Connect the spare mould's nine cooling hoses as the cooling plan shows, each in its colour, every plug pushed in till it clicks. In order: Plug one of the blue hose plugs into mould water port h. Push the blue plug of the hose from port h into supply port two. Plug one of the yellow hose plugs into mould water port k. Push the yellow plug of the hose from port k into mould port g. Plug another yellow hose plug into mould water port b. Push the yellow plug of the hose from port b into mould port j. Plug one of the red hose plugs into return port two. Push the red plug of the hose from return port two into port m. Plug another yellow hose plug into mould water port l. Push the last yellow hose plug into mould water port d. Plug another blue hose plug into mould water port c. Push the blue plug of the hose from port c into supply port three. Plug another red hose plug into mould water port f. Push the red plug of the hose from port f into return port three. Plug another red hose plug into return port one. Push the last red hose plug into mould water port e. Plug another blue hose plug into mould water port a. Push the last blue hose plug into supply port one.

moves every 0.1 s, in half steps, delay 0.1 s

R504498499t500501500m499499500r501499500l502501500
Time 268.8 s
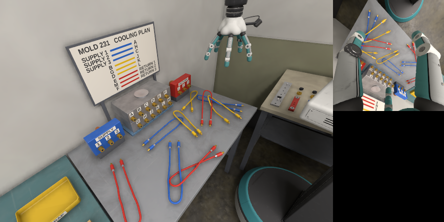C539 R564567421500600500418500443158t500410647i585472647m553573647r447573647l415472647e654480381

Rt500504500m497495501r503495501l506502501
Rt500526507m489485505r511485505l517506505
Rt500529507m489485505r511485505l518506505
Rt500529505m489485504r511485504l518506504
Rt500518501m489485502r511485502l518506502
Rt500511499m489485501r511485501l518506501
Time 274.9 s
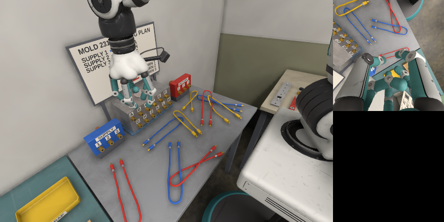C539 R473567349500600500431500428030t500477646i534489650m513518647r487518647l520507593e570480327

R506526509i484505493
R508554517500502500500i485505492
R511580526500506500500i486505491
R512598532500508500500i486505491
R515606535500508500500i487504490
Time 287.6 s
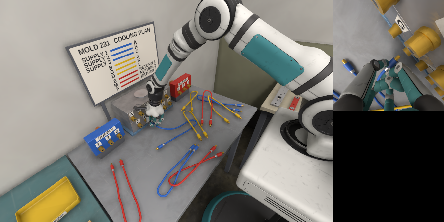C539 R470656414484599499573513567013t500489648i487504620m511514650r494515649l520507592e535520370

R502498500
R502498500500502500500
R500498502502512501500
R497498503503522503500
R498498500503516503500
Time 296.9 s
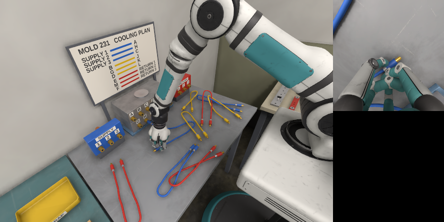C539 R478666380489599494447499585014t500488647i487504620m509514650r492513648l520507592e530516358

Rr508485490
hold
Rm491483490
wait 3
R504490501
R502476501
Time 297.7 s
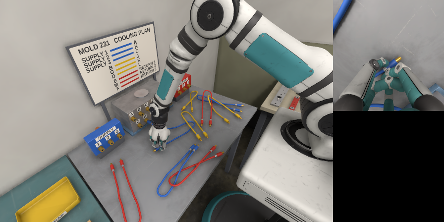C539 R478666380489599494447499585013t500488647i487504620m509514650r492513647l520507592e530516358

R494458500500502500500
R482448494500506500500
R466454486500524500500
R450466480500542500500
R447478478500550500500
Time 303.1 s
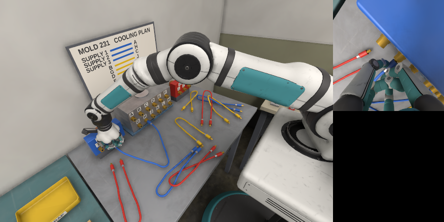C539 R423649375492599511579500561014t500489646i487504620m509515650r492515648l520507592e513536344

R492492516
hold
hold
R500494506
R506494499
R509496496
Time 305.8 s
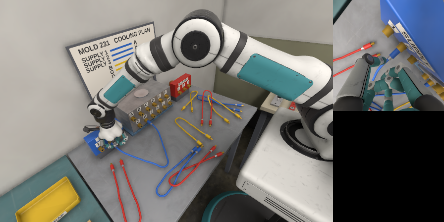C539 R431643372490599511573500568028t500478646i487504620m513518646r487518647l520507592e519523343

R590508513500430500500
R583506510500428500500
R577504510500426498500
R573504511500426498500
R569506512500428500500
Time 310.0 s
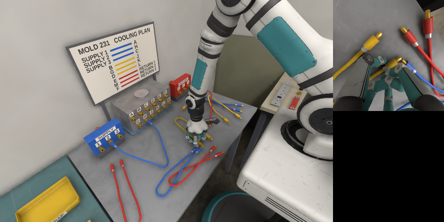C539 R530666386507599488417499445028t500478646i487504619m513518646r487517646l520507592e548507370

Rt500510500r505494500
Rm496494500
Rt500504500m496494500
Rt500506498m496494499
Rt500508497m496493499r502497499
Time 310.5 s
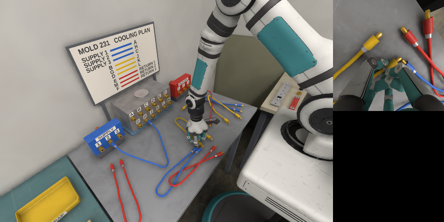C539 R530666386507599488417499445016t500486647i487504619m510514647r491513647l520507592e548507370

Rt500512494m496492498r503496499
Rt500514491m495490496
Rt500512493m494486493
Rt500511493m493484491
hold
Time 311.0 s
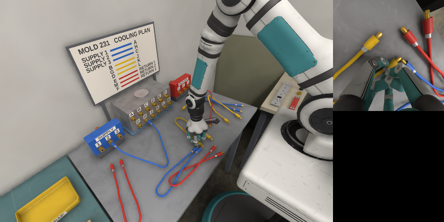C539 R530666386507599488417499445014t500487647i487504619m509515650r491513648l520507592e548507370

hold
Rt500517491m495493497r506491496
Rt500525486m490487491r509487491
R503502497500500500500m490486491
Rt500523486m490484490r508486491
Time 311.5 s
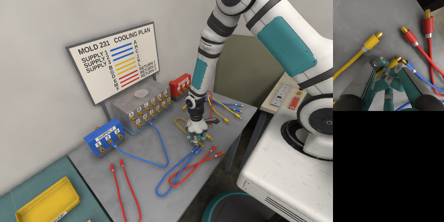C539 R530666386507599488417499445014t500488647i487504619m509515650r492513648l520507592e548507370

Rt500522486
Rm491483490
hold
hold
hold
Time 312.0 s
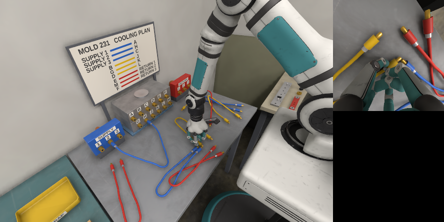C539 R530666386507599488417499445014t500489648i487504619m509515650r492514648l520507592e548507370

R502490500
R498478499
R488460495500504500500
R479450489500510500500
R468456479502528500500
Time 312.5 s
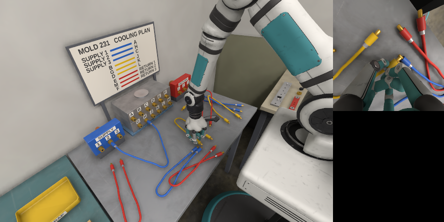C539 R528660385507599488415499447014t500489648i487504619m509515650r492514648l520507592e549504367

R461470475501546498500
R459478483501554498500
R461484499500556498500
R466490513500556500500
R470496522500556498500
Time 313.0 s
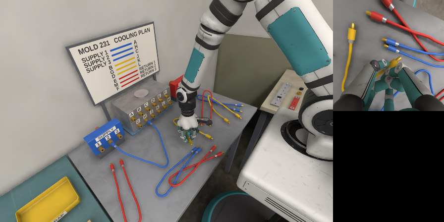C539 R517653382503599487401502489014t500490648i487504619m509515650r493514648l520507592e549499361

R476498529501558498500
R479498530501558498500
R483498531500556500500
R485498531500556500500
R487498530500556498500
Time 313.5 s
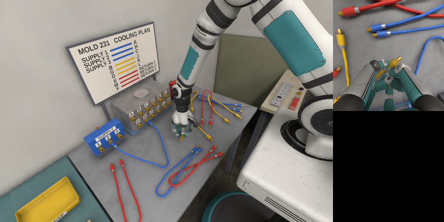C539 R510653389498599487409504542014t500490648i487504619m509515650r493515648l520507592e548502363

R489498530500556498500
R489498532500558498500
R489498532500558498500
R489498532498556499500
R491498531498556499500
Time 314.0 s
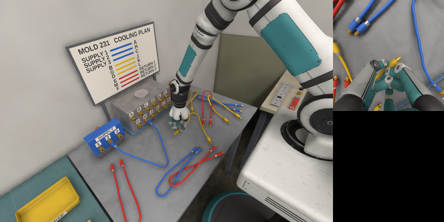C539 R506653398494599488445506583014t500490648i487504619m510515650r493515648l520507592e548504367

R491498531500556498500
R491498531500556500500
R489498532498558500500
R490498533498558499500
R490498535498556499500
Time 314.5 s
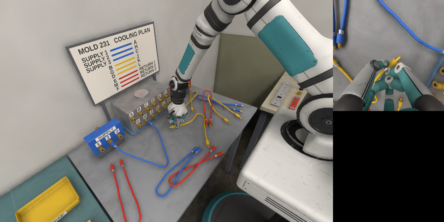C539 R502653407489599491496509600014t500490648i487504619m510515650r493515648l520507592e549507370

R490498535498556500500
R488498536499558502500
R489498538498558500500
R486498543498556500500
R483498548499554502500
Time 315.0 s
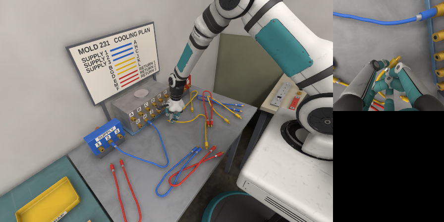C539 R498653417485599495548511587014t500490648i487504619m511515650r494515648l520507592e548510373

R477502555499548502500
R469508559498538500500
R468514553498520500500
R471516540500506502500
R483508521
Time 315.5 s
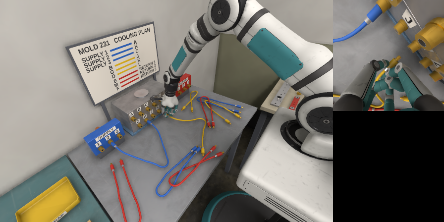C539 R491655431484599499573513567014t500490648i487504619m511515650r494515648l520507592e546518379

R495500505
hold
hold
hold
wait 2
R498496500500512500500
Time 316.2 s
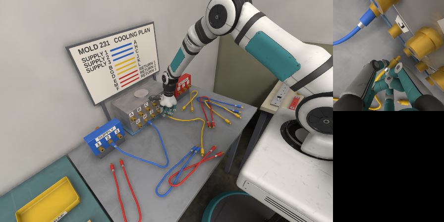C539 R489657434483599499573513567014t500490648i487504619m511515650r494515648l520507592e545521380

R496496501502520501500
R498496500502514501500
hold
hold
hold
R497498503498502499500
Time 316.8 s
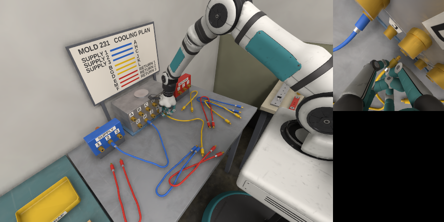C539 R488656434483598502579513560014t500490648i487504619m511515650r494515648l520507592e544520380

R491498506497504497500
R490498509497502497500
R490498511
R492498510
R496498507
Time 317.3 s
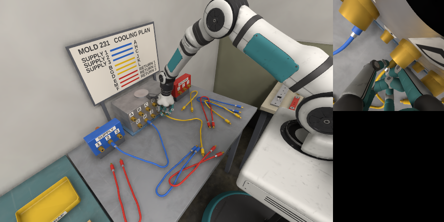C539 R485656436485599500580512558014t500490648i487504619m511515650r494515648l520507592e543523381

R497496505
hold
hold
R496498507503500503500
R493496512506500507500
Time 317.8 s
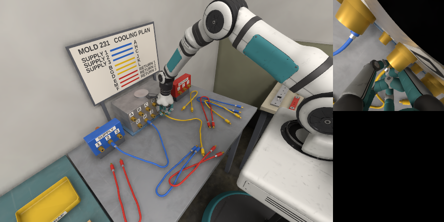C539 R485656437485599500580512558014t500490648i487504619m510515650r494515648l520507592e543524381

R489494515
R488494517
R484494520
R485492522
R486492520
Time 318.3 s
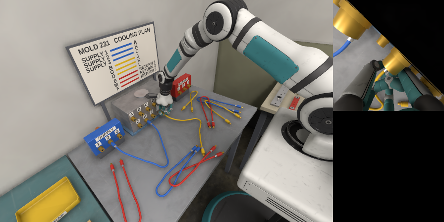C539 R484656438483599501580513559014t500490648i487504619m509515650r492516649l520507592e542525381

hold
R491494515i496502494
Ri494502492
Ri492503489
hold
R493494514i492503489
R498496507i492502489
R504498499
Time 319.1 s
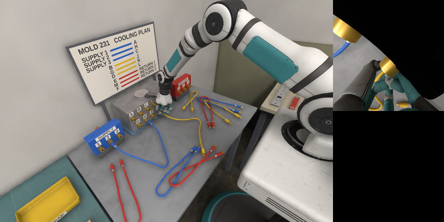C539 R483656439482598502580513559014t500490648i485505617m508515650r491516649l520508591e542525381

R507498496i499500500
R509500494
R509500494m491483490r507483491
Ri499501498m490483490
Rr506484491
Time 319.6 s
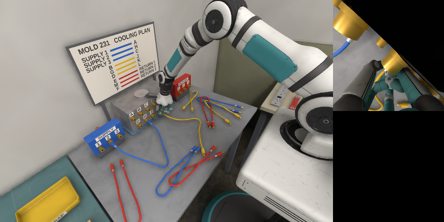C539 R483656439482598503580513559014t500490648i485504619m509515650r493516648l520507591e543523381

Rm489483489
Rt500506495m500499500r498502500
Rt500489500m500500499r497504500
Rt500488500r495505500
R505498497t500486501r495503500
Rt500489500m497498498r499500500l500499502
Rt500496500m497497498r502498500
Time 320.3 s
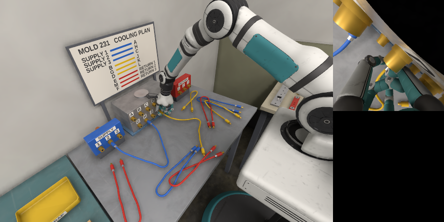C539 R484656438482598503580513559026t500479648i485504619m511516650r489520648l520507591e543523381

Rm496496499
Rt500502500m497495499r502498500
Rm497494499
Rm498494499
Rm498494499
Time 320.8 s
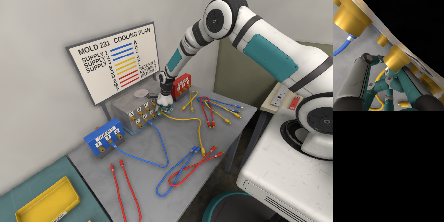C539 R484656438482598503580513559026t500475648i486504619m509515650r491518648l520507591e543523381

Rm499495498
Rm500495497
R503494497m503499499
R514472488m504501499
R527452477500494500500m503502499
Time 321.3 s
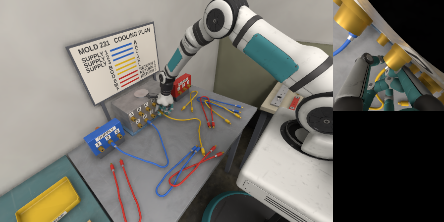C539 R485655438482598503580513559025t500475647i486504619m511514650r491517648l520507591e543523381

R546464452502470500500t500501500m501502499
R555490431501442498500m500503499r498500499
R554502427503426497500t500502499m500502498r497500499
R550504434503418497500r497501499
R547502439503416497500m501502499r497501499
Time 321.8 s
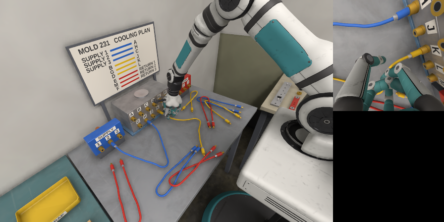C539 R497650422483599498546510588026t500477647i486504619m512516648r489517647l520507591e549510375

R543502442504416499500
R539502443504416499500
R540500445504416501500
R540500445502414501500
R540502445502414501500
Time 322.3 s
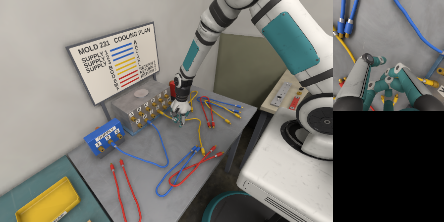C539 R508651406489599491469505595029t500478646i486504619m513518647r487518646l520507591e552504370

R540502445502416501500
R540502445503416503500
R543502442503416503500
R546502437503418503500
R549502430501422504500
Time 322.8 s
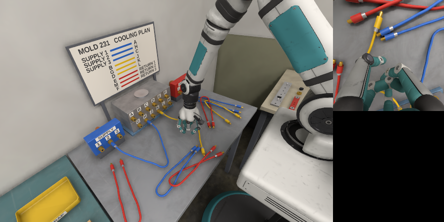C539 R519652390496599487410501543029t500478646i486504619m513518647r487518646l520507591e554499365

R551502430499428504500
R544502437499452502500
R537500450500476500500
R522500474500490500500
R508500492
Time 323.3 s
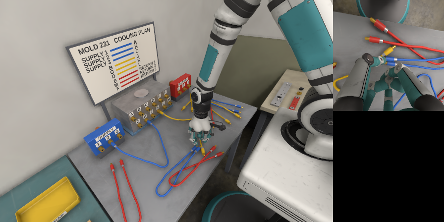C539 R530652374499599486400499498029t500478646i486504619m513518647r487518646l520507591e555495359

hold
hold
R515520502
R526542506
R524548506500500500500
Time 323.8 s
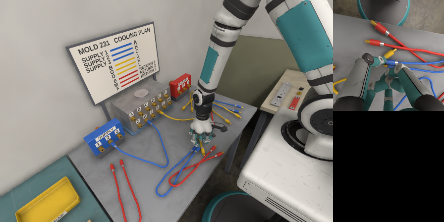C539 R532656374500599486400499498029t500478646i486504619m513518647r487518646l520507591e555496360

R517542504
R506528500
R500512498
R495508495r499502502
R495510495r497505503
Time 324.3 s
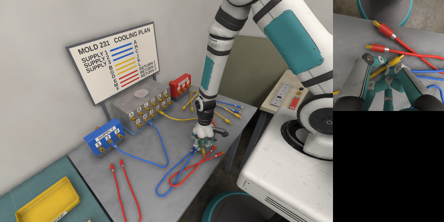C539 R534664375499599486400499498026t500478646i486504619m513518647r488515644l520507591e551502367

R497510495r496508504
R498512492m499504500r495511505
R500512492m498506500r494514506
R501512489m498509501r495517506
R503510489t500501499m498512502r496518506
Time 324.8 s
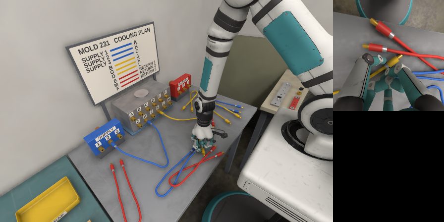C539 R533665374499599487400498498024t500478646i486504619m513516645r489512642l520507591e549503367

R502510491
R500510494
hold
hold
hold
Rt500509501m503498500r503493500
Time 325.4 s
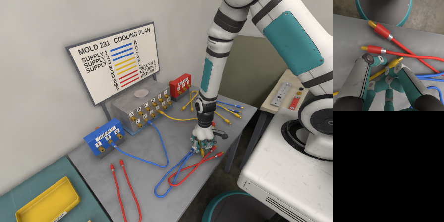C539 R533665373498599487400498498029t500479645i486504619m513523646r490517642l520507591e549503367

Rm499491500r502492500
Rm499491501r500491500
Rr500491499
Rt500504500m499496500r501491499
Rt500506498m500497499r503492499
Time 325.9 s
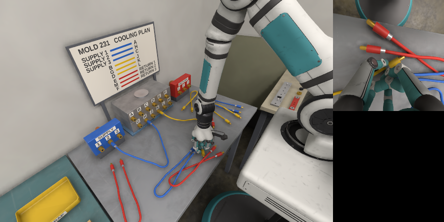C539 R533666373499599486400499498013t500486647i486504619m513515647r493507641l520507591e548504367

Rt500511494m500496499r504494499
Rt500513492m500495499r506495499
Rm499494500r507496499
Rm499493499r507496499
Rt500510493r505497500
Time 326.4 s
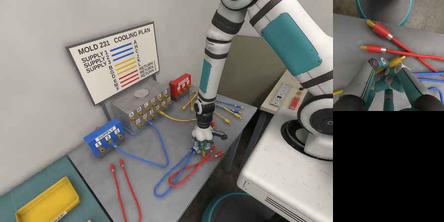C539 R533666373499599486400499498011t500487647i486504619m514513648r496507644l520507591e548504367

hold
R503502497t500509495m497501498r499496499
Rt500523486m486490492r505485490
Rm487489492
Rt500521487m491489493
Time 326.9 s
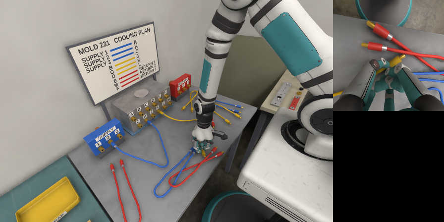C539 R533666373499599486400499498008t500492645i486504619m511513648r498510646l520507591e548504367

Rt500519488m494488494r506483489
Rt500518488r506482489
Rm495487494
hold
hold
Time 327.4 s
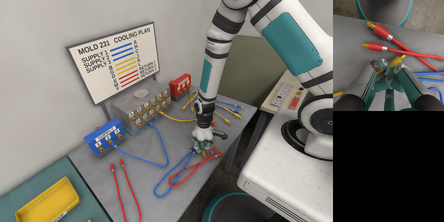C539 R533666373499599486400499498008t500493645i486504619m511514649r498511646l520507591e549504367

hold
Rt500502497m502502500r499499498
Rt500486503m504507500r493504501
Rr491503501
Rt500487502m504507499r490502500
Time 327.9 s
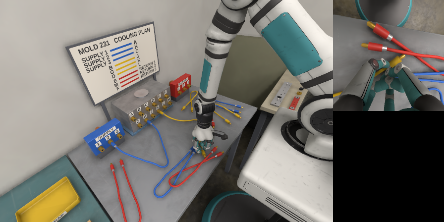C539 R533666373499599486400499498012t500490645i486504619m513516649r497512646l520507591e548504367

Rt500486501m500500499r491503500
Rt500486501m498497500r494505500
Rt500487500r498508499
Rt500493498m498497500r501511500
Rt500505496r503514501
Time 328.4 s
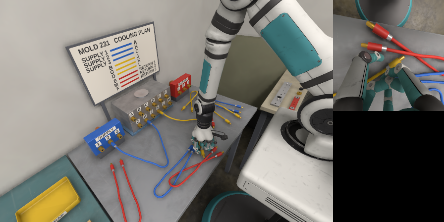C539 R533666373500599486400499498036t500468647i486504619m514518649r487518645l520507591e548504367

Rt500510499m499497499r504512503
Rt500509501m498497498r505505502
Rt500505502m499498499r505494501
Rm500500499r499490501
R500502494m501501500r495486500
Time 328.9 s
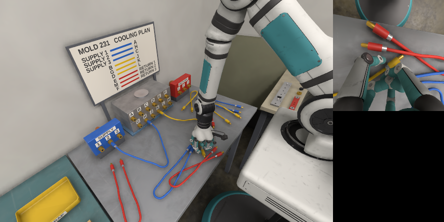C539 R533666373499599486400499498030t500477646i486504619m512516647r493526647l520507591e548504367

R499506488m501501501r495486499
R501508489r493489498
Rr491496499
Rt500495503r492505500
Rt500495504r500510500
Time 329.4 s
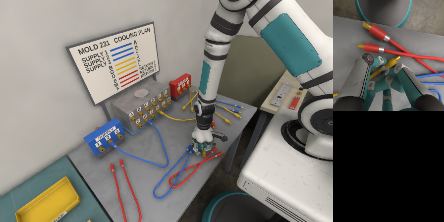C539 R533666371499599486400499498024t500479646i486504619m513517648r485509645l520507591e547504366

Rm500499500r504515501
Rt500507504m495494500r514501500
Rt500508502m494493499r507496500
Rt500511500m494493498r502492500
Rt500518493m495493497r500491500
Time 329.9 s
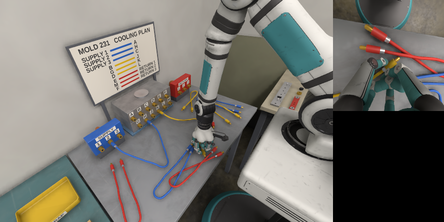C539 R534666371500599486400500498019t500485648i486504619m510514649r493518646l520507591e548504366

Rt500520490m493489494r500491500
Rt500518488m492486491r498489499
Rt500506496m494484492r496487499
Rt500498499r495487499
Rt500492501r495487499
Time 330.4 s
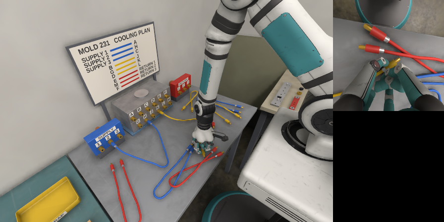C539 R533666371500599487400499498014t500487649i486504619m508514649r492514648l520507591e548504366

Rt500489502r496485497
hold
hold
hold
Rt500488502m504506501r496506501
